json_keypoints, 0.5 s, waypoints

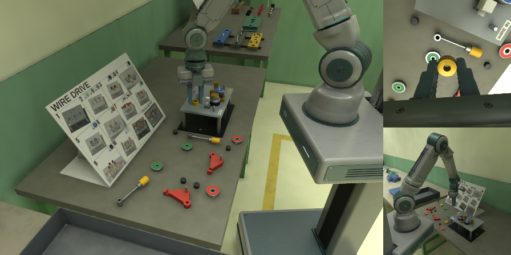R 470 -127 166, 0 0 -100, -99 -13 0, 24. Base. Camera 512 746 677, -3 -81 -58, -100 4 -1
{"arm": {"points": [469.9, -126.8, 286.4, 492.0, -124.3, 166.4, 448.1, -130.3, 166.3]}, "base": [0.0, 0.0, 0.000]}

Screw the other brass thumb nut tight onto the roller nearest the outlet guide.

{"arm": {"points": [400.4, -242.6, 294.6, 408.3, -235.7, 174.6, 393.7, -249.6, 174.5]}}
